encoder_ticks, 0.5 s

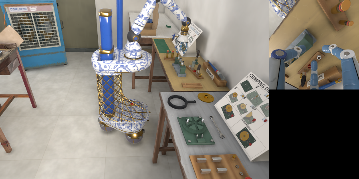R joints -15 21 -10 110 3 49 -16, 481 45 940, 0 -2 -100, 95 33 -1, 45, tips 0 -31 146, 27 15 146, -26 15 147. Torso joints 514. Base. Camera -8 -1471 1572, 5 82 -57, 100 -4 4
1879,2291,1936,3296,2088,2610,1871,45,0,-31,146,27,15,146,-26,15,147,514,0,0,2048

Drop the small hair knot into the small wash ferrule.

1784,2347,1995,3223,2073,2619,1926,46,0,-30,147,27,15,146,-27,15,147,514,0,0,2048
